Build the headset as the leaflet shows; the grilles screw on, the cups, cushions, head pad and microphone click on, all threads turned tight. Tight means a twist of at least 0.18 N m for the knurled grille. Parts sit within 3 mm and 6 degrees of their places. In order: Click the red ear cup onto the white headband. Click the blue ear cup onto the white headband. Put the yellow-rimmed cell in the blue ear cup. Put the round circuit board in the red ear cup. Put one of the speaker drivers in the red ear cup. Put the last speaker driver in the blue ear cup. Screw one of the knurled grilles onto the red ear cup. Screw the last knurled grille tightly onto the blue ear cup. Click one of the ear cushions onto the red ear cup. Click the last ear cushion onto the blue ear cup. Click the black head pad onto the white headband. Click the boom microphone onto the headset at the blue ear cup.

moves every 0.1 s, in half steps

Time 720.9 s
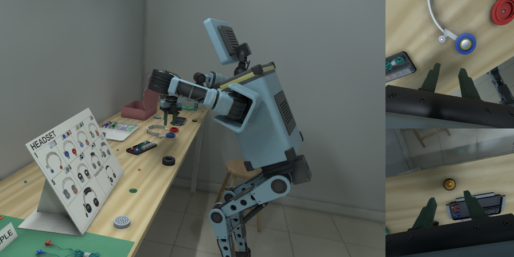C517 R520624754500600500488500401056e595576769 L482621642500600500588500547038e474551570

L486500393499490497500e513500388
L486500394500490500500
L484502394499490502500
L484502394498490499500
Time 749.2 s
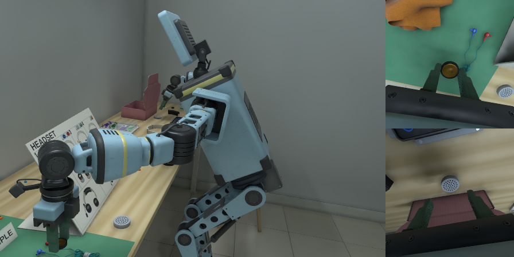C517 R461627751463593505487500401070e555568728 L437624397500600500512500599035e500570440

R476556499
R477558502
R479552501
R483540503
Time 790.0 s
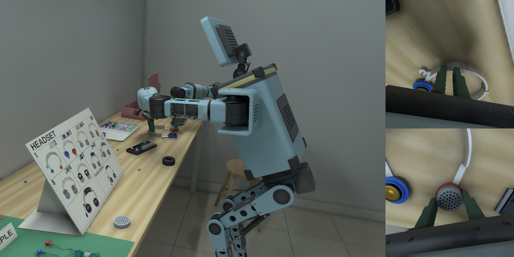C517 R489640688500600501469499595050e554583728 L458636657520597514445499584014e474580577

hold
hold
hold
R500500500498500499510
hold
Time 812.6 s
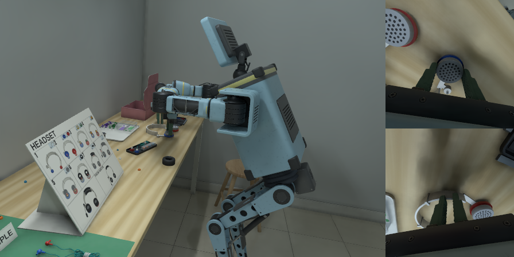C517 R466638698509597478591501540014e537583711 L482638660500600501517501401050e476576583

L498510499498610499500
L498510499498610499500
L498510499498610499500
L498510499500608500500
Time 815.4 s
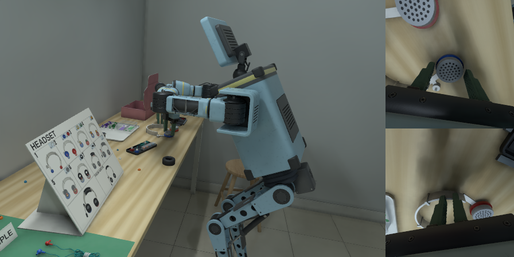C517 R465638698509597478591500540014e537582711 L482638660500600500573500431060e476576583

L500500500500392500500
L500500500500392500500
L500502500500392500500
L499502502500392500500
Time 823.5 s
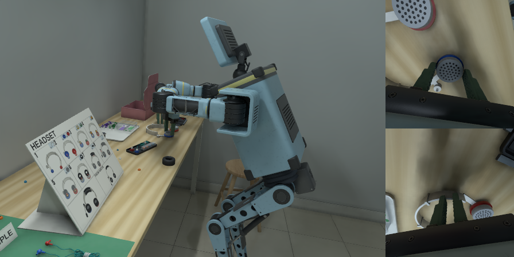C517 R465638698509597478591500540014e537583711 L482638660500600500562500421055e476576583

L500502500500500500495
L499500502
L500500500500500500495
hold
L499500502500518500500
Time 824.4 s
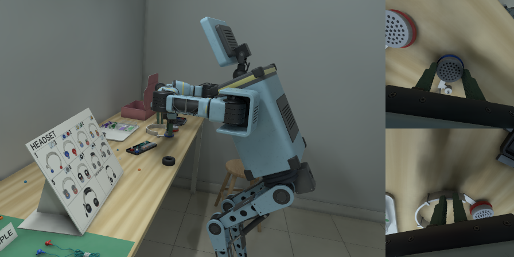C517 R465638698509597478591500541014e537583711 L482638660500600500517500401051e476575583

L500500500500584500500
L500500500500586500500
L500500500500586500500
L500500500500582500500
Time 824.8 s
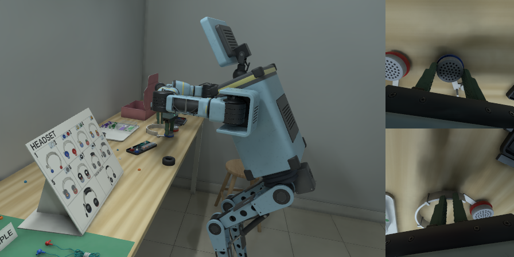C517 R465638698509597478591500541014e537583711 L482638660499600500455500411051e476575583

L498500499501578498500
L498500499499568497500
L500500500500554500500
L502500501500540500500
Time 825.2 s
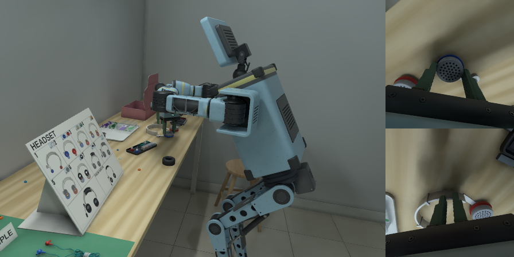C517 R466638698510597478591500541014e537583711 L482638660499600500418500442051e476575583

L502500501501528498500
L502500501501516498500
L501500503500510500500
hold
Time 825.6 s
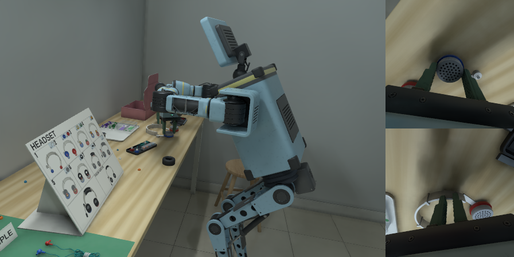C517 R466638698510597478591500541014e537583711 L482638660500600500412500453051e476575583

hold
L501500503500502500510
L501500503500502500509
hold
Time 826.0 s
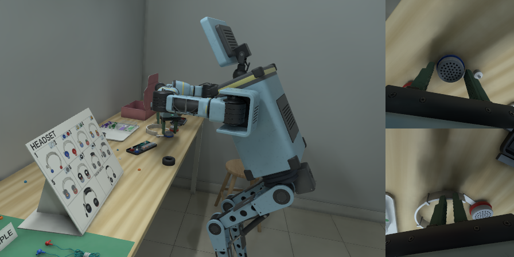C517 R466638698510597478591500541014e537583711 L482638660500600500411500454060e476575584

hold
hold
L500496500
L500492500501494498500
L499488502501468498500
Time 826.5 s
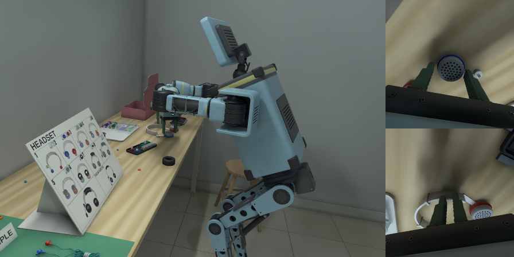C517 R466638698509597478591500541014e537583711 L482637660500600500412500453060e476575583

L497488501501440498500
L500484500502428496500
L500482500500426496500e497488492
L500480500500424496500e497484496
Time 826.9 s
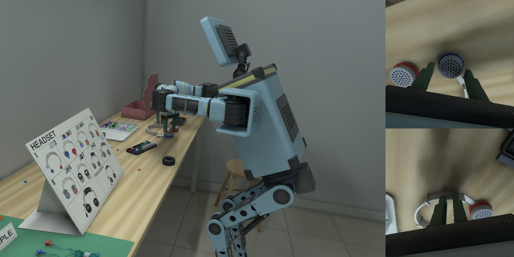C517 R466638698510597478591500541014e537583711 L482634660502600501445502417060e475573583

L499478502500424496500
L497474501500426496500
L495472502498426495500
L493474501498424495500
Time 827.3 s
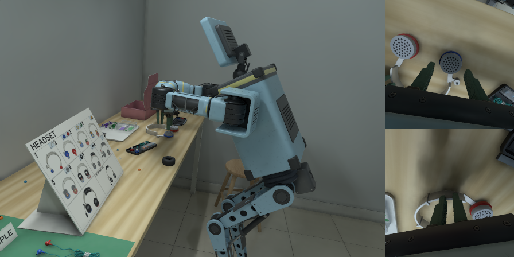C517 R466638698510597478591500541014e537583711 L482628660504600503498503400060e475570582

L487476503498424495500
L480480504498426495500
L475484501497426492500
R500504500 L472488502497426492500
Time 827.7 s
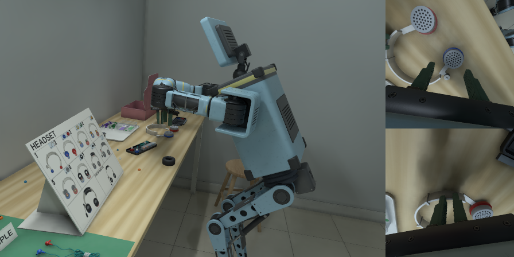C517 R466638698509597478591500541014e537583711 L478624660507600504552500414060e475569581

R500498500501506498500 L470492503496424494500
R500492500505532494500e502488505 L471496504495426493500
R501484503510558489500 L472496502495426493500
R501480503510570485500 L470498501495426493500
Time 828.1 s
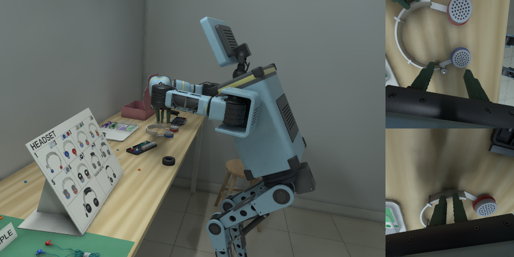C517 R465636698509597479598495519014e538581712 L472622661510599506589494455060e475568581

R500478500510572485500 L470502501495426493500
R498474499511574487500 L470504501495426493500
R500472500510574489500 L470504501493426492500
R504470500508574488500e504480511 L471502504493426492500
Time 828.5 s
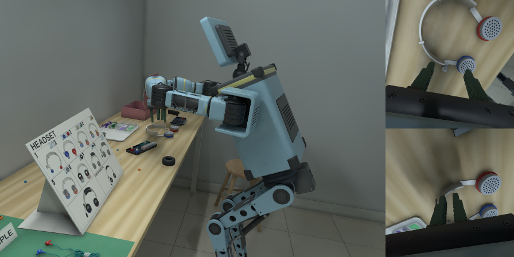C517 R465631698507598483593487464014e538579713 L465623661512599507599487510060e475569582

R504470500508572488500 L471504504493426492500
R508470497510574489500 L470504501493426492500
R515472492508574488500 L470504501491426491500e506492510
R521476490507574490500 L472504502491426491500e506494510
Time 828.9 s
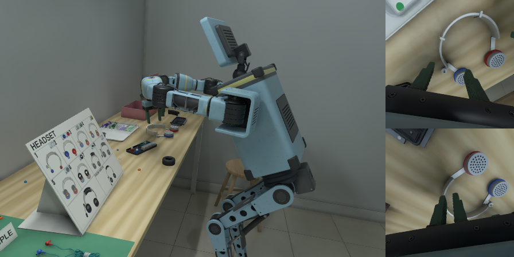C517 R467625697506599486559485421014e540575716 L459623662515599509577483561060e476568584

R525484490509574491500 L474502503491426491500
R529492487509574491500 L477506502490426488500
R529496486506574492500 L477502502490426488500
R529502486505576494500e521500521 L479504501489428490500
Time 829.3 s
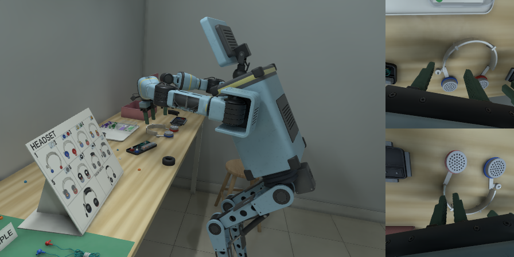C517 R474622694505599489500489401014e546575722 L453624662517598511525485596060e478569588

R529504486505576494500e520500519 L484502501489428490500
R529506486505576494500e516498517 L486502502487426489500
R528510485505574494500e515504514 L487502500487426489500
R527510487505574494500e513510511 L488502501488428487500
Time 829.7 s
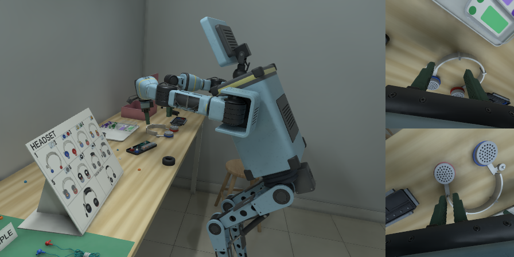C517 R479624692503600492453494412014e549575725 L451625663519597512476493597060e479569590

R526512488506574496500e513508511 L490500502490432488500
R523514489506576496500e514506512 L496502500492458494500
R521514490504576496500e512508508 L500500500496486498500
R518514491504576497500e510506507 L500498500
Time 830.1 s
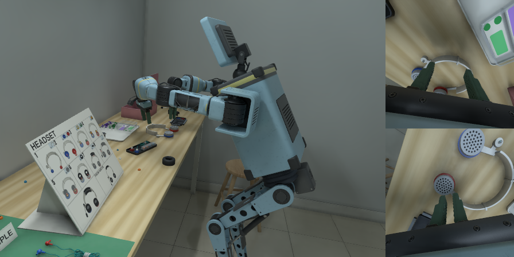C517 R484626689502600495413499450014e551577727 L449625663520597513447500585060e480569591

R514514494505576498500
R512512495505574498500
R512510495504574500500
R509508496504576502500
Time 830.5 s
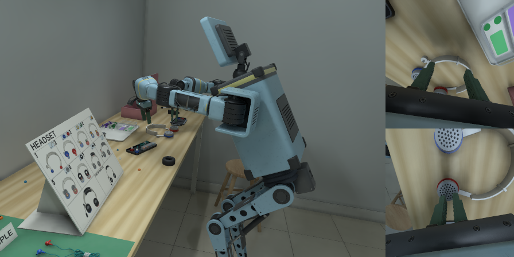C517 R487629688501600499400501504014e553579728 L449625663520597513447500585060e480569591

R506508496502570501500e502504501
R503504499502544501500e500500500
hold
R500500500500502500500
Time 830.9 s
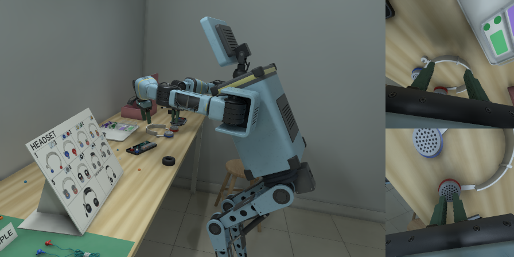C517 R488630687499600500407499537014e553579728 L449625663520597513447500585060e480569591

hold
R500502500 L502502501
R502510501 L506516505
R501522503 L509532509
R499528502 L511540510
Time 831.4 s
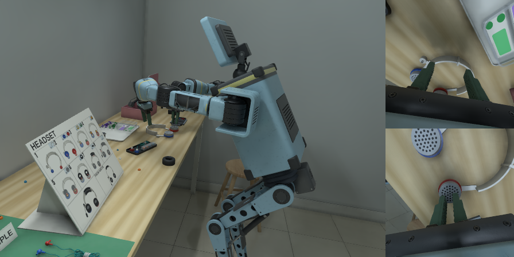C517 R488632687500600500407500537014e554580728 L450628664521597513447500585060e480571591

R499530502 L508542506
R500528500 L505536503
R500522500 L502528501
R500516500 L500518500
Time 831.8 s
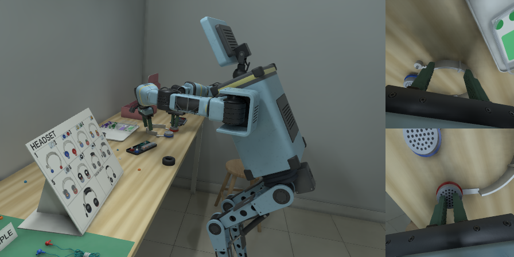C517 R488637688500600500407500537014e554583728 L452636665520597513447500585060e481575592

R500516500 L500514500
L499512502
L499512502
R500518500
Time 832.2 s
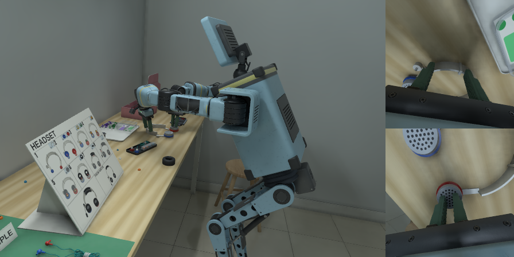C517 R488637688499600500407499537014e554583728 L452637665520597513447499585060e481576592

hold
hold
R501506498 L497500501
R501496498 L499492502
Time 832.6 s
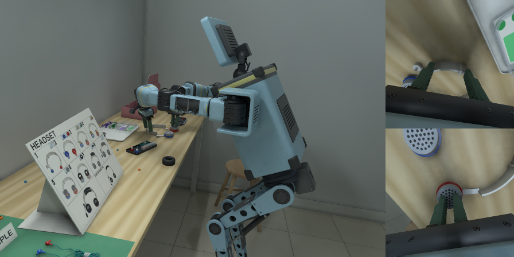C517 R488637688500600500407500537014e554583728 L451637665520597513447500585060e481576592

R501494498 L500490500
hold
hold
hold
